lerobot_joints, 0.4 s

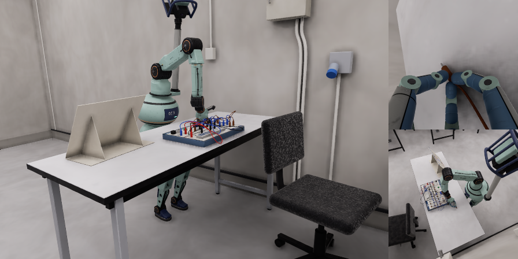R joints 9 52 119 57 49 1, 279 106 765, -30 68 -67, 26 -62 -74, 7, tips 0 -17 146, 8 1 142, -9 1 143. Torso joints 278. Base. Camera 1470 -1468 1174, -62 75 -23, 78 63 -3
{"j1.pos": 9.1, "j2.pos": 52.3, "j3.pos": 119.3, "j4.pos": 57.0, "j5.pos": 49.5, "j6.pos": 0.8, "grip.pos": 5, "thumb_x.pos": 0.0, "thumb_y.pos": -17.0, "thumb_z.pos": 146.4, "index_x.pos": 8.0, "index_y.pos": 0.8, "index_z.pos": 142.4, "middle_x.pos": -8.8, "middle_y.pos": 1.2, "middle_z.pos": 143.3, "t1.pos": 278.1, "forward.pos": 0.0, "left.pos": 0.0, "turn_left.pos": 0.0}

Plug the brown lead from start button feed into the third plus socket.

{"j1.pos": 9.1, "j2.pos": 52.3, "j3.pos": 119.3, "j4.pos": 56.9, "j5.pos": 49.5, "j6.pos": 0.8, "grip.pos": 0, "thumb_x.pos": 0.0, "thumb_y.pos": -17.2, "thumb_z.pos": 146.4, "index_x.pos": -2.0, "index_y.pos": 0.8, "index_z.pos": 137.4, "middle_x.pos": 1.2, "middle_y.pos": 1.3, "middle_z.pos": 138.5, "t1.pos": 278.1, "forward.pos": 0.0, "left.pos": -0.1, "turn_left.pos": 0.0}
